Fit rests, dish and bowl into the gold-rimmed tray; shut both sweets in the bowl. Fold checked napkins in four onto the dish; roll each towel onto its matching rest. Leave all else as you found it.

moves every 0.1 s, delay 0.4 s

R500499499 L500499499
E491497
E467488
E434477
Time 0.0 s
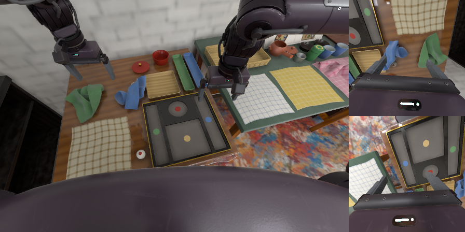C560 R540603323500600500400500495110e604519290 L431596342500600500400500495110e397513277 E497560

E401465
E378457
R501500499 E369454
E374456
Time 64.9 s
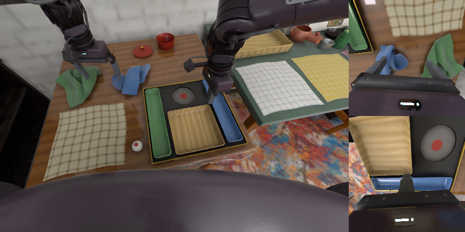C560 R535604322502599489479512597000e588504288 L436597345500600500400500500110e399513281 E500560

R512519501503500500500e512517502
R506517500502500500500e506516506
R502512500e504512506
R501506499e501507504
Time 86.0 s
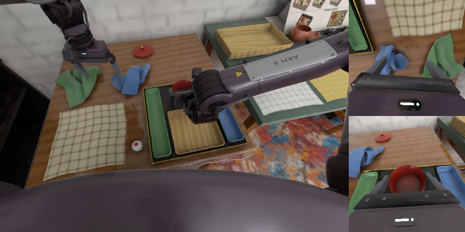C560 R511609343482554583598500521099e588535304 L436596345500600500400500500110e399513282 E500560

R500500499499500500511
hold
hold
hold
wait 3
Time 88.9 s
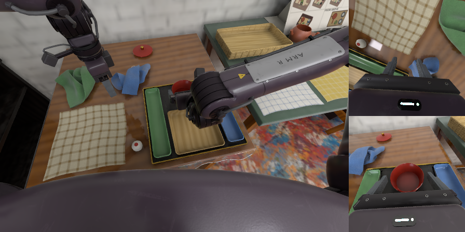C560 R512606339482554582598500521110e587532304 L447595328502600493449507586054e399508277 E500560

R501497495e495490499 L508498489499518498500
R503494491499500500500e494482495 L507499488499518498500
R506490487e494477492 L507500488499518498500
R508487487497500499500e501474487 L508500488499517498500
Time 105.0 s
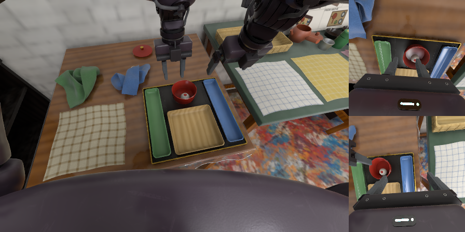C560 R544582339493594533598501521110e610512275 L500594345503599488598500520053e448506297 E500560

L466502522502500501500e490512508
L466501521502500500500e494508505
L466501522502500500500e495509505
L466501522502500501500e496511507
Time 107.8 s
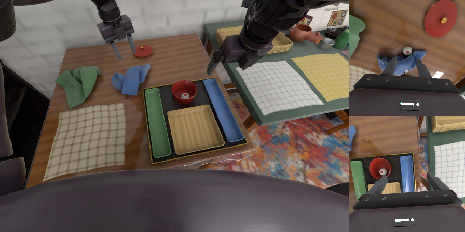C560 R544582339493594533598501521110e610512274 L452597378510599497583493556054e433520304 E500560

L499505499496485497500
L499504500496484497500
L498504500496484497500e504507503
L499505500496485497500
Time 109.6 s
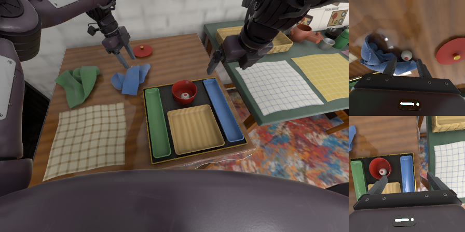C560 R544582339493594533598501521110e610512274 L452608379526596491531500595054e432531307 E500560

L500501498
L501504497
L502505497
L501505498
L501504498
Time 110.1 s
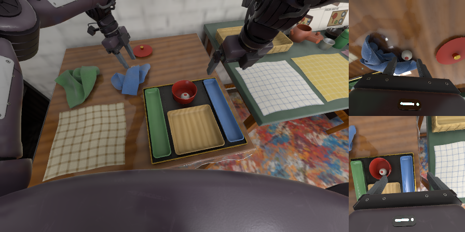C560 R544582339493594533598501521110e610512274 L452608379526596491531500595054e432531307 E500560

L502505497
L501505497
L501505498
L502505498
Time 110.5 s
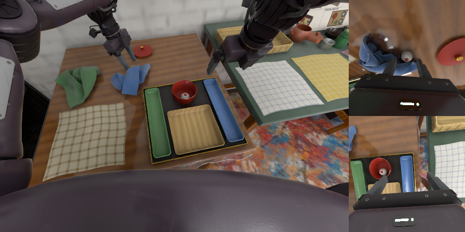C560 R544582339493594533598501521110e610512274 L453610379526596491531500595054e431532308 E500560

L502505498
L501505497
L501504497
L501504498
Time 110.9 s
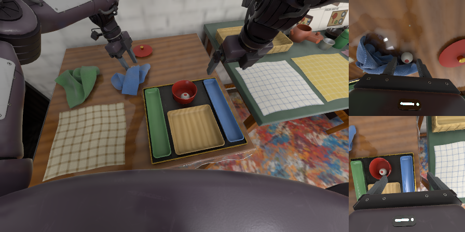C560 R544582339493594533598500521110e610512274 L454613379526596491531500595054e430533308 E500560

L501505498
L501505498
L501504497
L501502498
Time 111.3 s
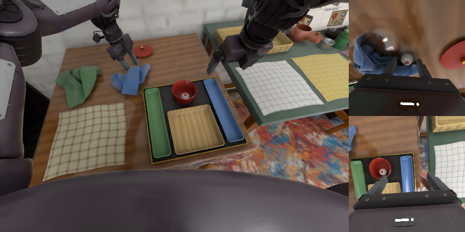C560 R544582339493594533598500521110e610512274 L454615378526596491531500595054e430534308 E500560

hold
hold
L500499498501500500497
hold
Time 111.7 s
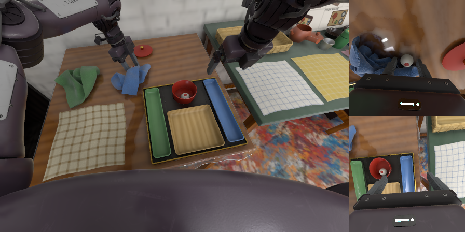C560 R544582339493594533598501521110e610512274 L455617378526596491531500595054e429535308 E500560

L499499498500500500496
hold
L500500498
L500500498500500500497
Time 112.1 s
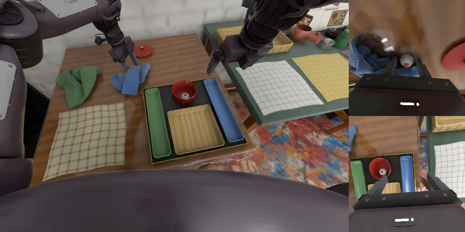C560 R544582339493594533598501521110e610512274 L455617378526596492531500595054e429535308 E500560

hold
L500499498500500500497
hold
L499499498500500500497
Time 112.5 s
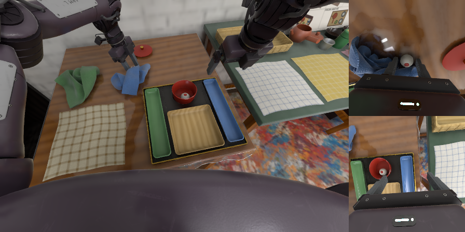C560 R544582339493594533598501521110e610512274 L455617378526596492531500595047e429535308 E500560

hold
L500499498500500500497
hold
L500500498500500500497
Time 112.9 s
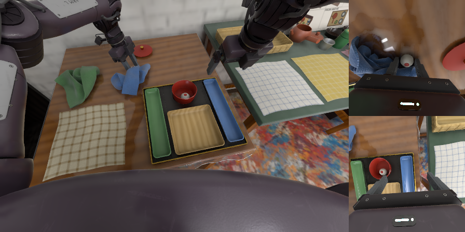C560 R544582339493594533598501521110e610512274 L455617378526596491531500595041e429535308 E500560

hold
L500500498500500500497
hold
hold
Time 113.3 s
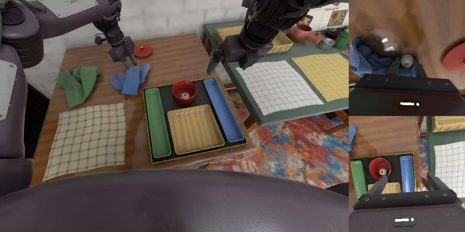C560 R544582339493594533598501521110e610512274 L455617378526596491531500595035e429535308 E500560

L500500498500500500496
L500500498500500500508
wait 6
L497491499
L495481500
L493471501501499500500
L493466500501498500500
L498468496500494500500
L507474491499489501500e490484492
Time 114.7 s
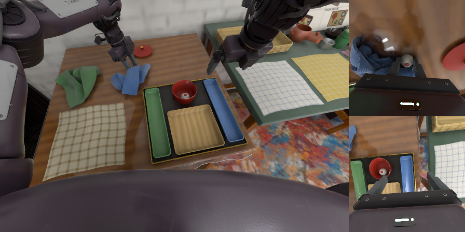C560 R544582339493594533598501521110e610512274 L454615378526596491531500595035e430533308 E500560

L514484487499485501500e479488490
L517493486500483500500e475496491
L519498486500482500500
L521499486500483500500
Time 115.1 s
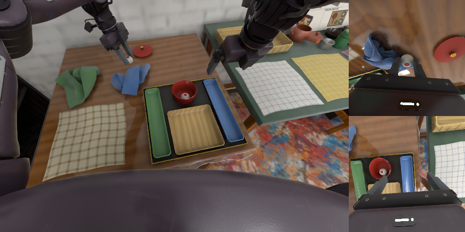C560 R544582339493594533598500521110e610512274 L452603379526596493527500596035e430528306 E500560

L521499486500483499500
L520499486500483499500e488502495
L520499486500483500500e493498496
L521499487500482500500e495499497
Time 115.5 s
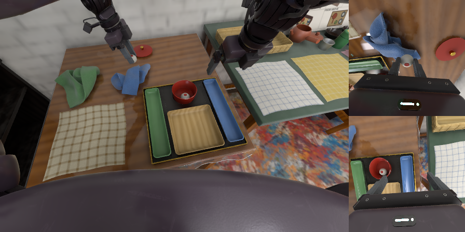C560 R544582339493594533598501521110e610512274 L459599374526596499502500600035e419525302 E500560

L521499487500482500500
L520500486500483500500
L520500486500483500500
L520499486500483499500
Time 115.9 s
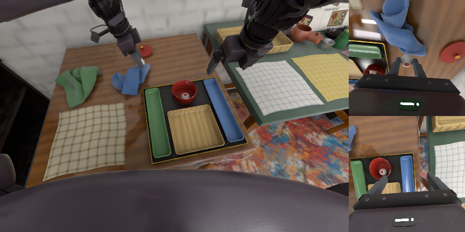C560 R544582339493594533598500521110e610512274 L469599368526596506476500597035e413525299 E500560

L520499486500483499500
L520500486500483500500
L520500487500483500500
L520499487500483500500e515493504
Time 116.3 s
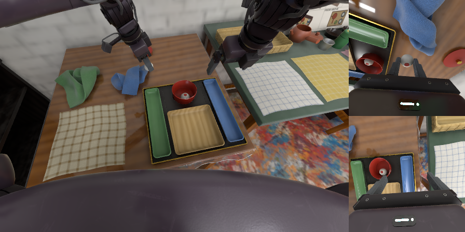C560 R544582339493594533598501521110e610512274 L478599362523596513451500587035e411526299 E500560

L520499486500483500500e518487503
L520498486500482500500e519490504
L520499486500482500500e521492505
L520500487500483500500e523490504
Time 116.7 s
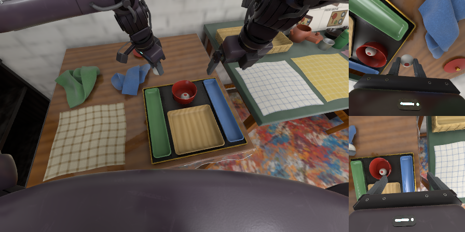C560 R544582339493594533598501521110e610512274 L487599357519596519430500571035e414527300 E500560

L520499487501483500500e524491504
L520499486501483500500e525491503
L520499486500483500500e528490501
L519500487500483500500e528494502
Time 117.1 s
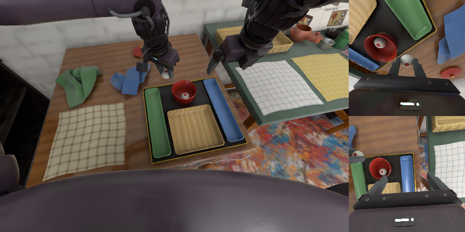C560 R544582339493594533598501521110e610512275 L496599351513596523413500550035e421522302 E500560

L519505488501483499500e526506507
L517509491501485499500e520531516
L509513496500491500500e512535515
L502515501e506522508
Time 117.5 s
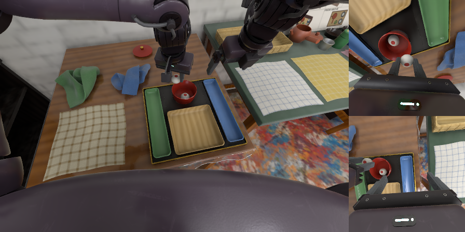C560 R544582339493594533598501521110e610512275 L505599346506596526403499526035e433517303 E500560

L500508501
L499502499
hold
hold
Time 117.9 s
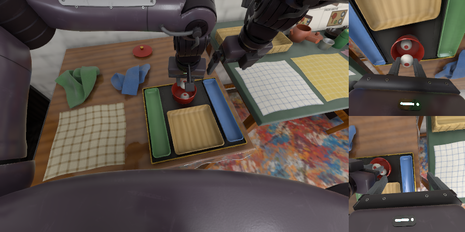C560 R544582339492594533598501521110e610512275 L512603342501596527400500505035e441526307 E500560

hold
hold
L499499500
hold
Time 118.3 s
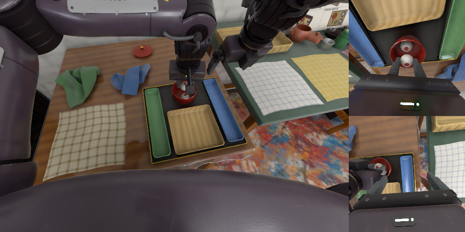C560 R544582339492594533598501521110e610512275 L512605343501596527400500505035e441528308 E500560

L499499500
hold
L499499499
hold
L499500499
L499503500e501497499
L499505500
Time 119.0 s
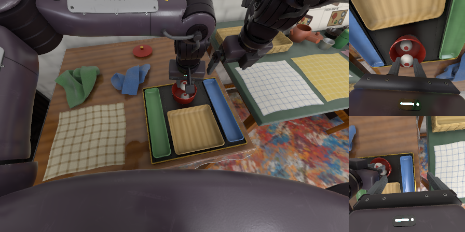C560 R544582339492594533598501521110e610512274 L512605343501596527400500505035e441528308 E500560

L500504500
L499504501
L499505501e500500500
L499505500
L499505500
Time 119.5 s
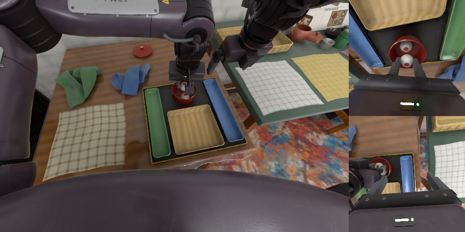C560 R544582339492594533598501521110e610512275 L512607343501596527400500505035e441527308 E500560

L499505501
L499505501
L499504500
L499504500
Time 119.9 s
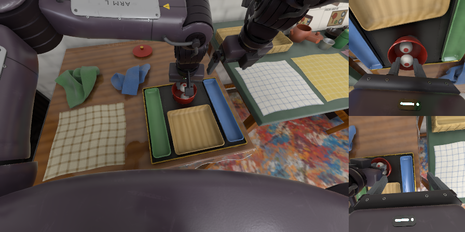C560 R544582339493594533598501521110e610512274 L512609344501596527400500505035e442527308 E500560

L499505501e502500500
L500505501e502499500
L499504501e502500500
L499504501e501500500
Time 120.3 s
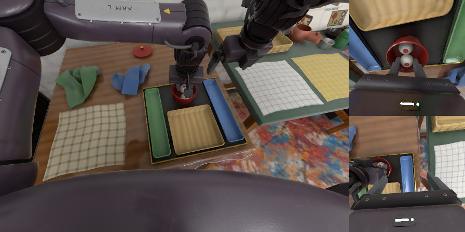C560 R544582339493594533598501521110e610512274 L512611345501596527400500505035e442529308 E500560

L499504500e501501500
Le501500500
L500500499
hold
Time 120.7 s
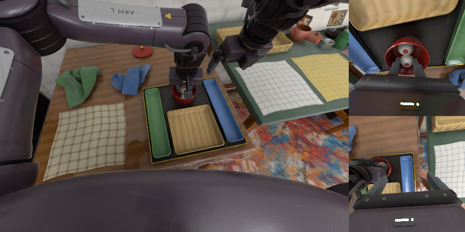C560 R544582339492594533598501521110e610512275 L511614345501596527400500505035e442528308 E500560

L499500499
hold
hold
L499499499500500499510
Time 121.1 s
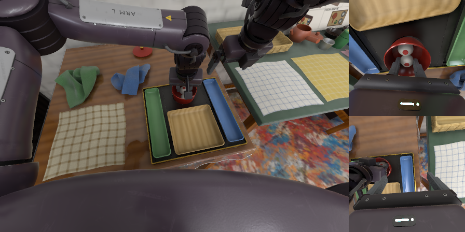C560 R544582339492594533598501521110e610512274 L512615346501596528400500505035e443528308 E500560

L499499499500500499505
hold
hold
hold
hold
